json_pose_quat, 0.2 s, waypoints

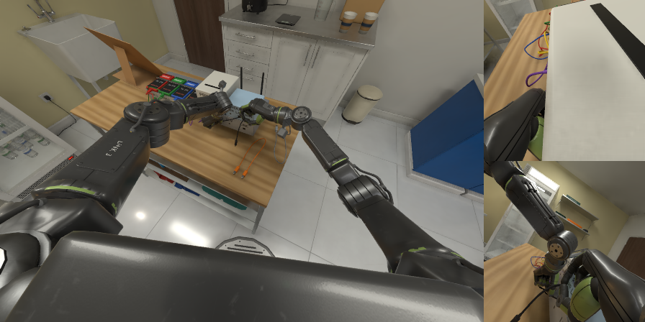R 589 65 151, 14 67 -73, 35 65 67, 0, tips 18 39 107, 20 51 109, 7 46 63, -10 43 56, -22 42 51. L 684 212 25, 37 -19 -91, -5 -98 19, 0, tips 14 -37 105, 19 -55 107, 7 -45 63, -10 -43 56, -22 -42 51. Base. Head 7 57. Camera 95 9 605, 54 7 -84, 12 -99 0
{"right": {"position": [0.589, 0.065, 0.151], "rotation": [0.001, -0.190, -0.909, -0.371], "gripper": 0.000, "thumb": [0.018, 0.039, 0.107], "index": [0.020, 0.051, 0.109], "middle": [0.007, 0.046, 0.063], "ring": [-0.010, 0.043, 0.056], "little": [-0.022, 0.042, 0.051]}, "left": {"position": [0.684, 0.212, 0.025], "rotation": [0.096, 0.977, -0.005, 0.189], "gripper": 0.000, "thumb": [0.014, -0.037, 0.105], "index": [0.019, -0.055, 0.107], "middle": [0.007, -0.045, 0.063], "ring": [-0.010, -0.043, 0.056], "little": [-0.022, -0.042, 0.051]}, "base": [0.000, 0.000, 0.000], "head": [0.122, 0.991]}

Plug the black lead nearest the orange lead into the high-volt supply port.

{"right": {"position": [0.588, 0.065, 0.151], "thumb": [0.019, 0.050, 0.100], "index": [0.021, 0.041, 0.101], "middle": [0.007, 0.045, 0.063], "little": [-0.021, 0.042, 0.051]}, "left": {"position": [0.685, 0.211, 0.025], "thumb": [0.020, -0.051, 0.097], "index": [0.022, -0.042, 0.098], "middle": [0.007, -0.044, 0.065], "ring": [-0.010, -0.042, 0.058], "little": [-0.022, -0.041, 0.052]}}
